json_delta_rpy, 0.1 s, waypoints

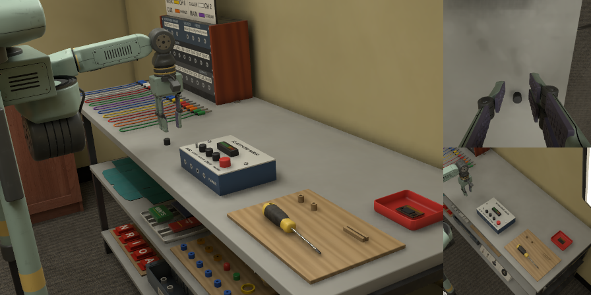R 627 305 82, 0 -1 -100, -100 6 0, 36. Base. Camera -8 -1182 576, 44 83 -34, 86 -50 -8

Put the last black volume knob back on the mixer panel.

{"arm": {"position": {"x": 2.3, "y": 26.0, "z": -8.5}, "rotation": {"roll": 0.3, "pitch": 0.1, "yaw": -0.2}}, "base": {"forward": -0.3, "left": 0.2, "turn_left": 0.0}}
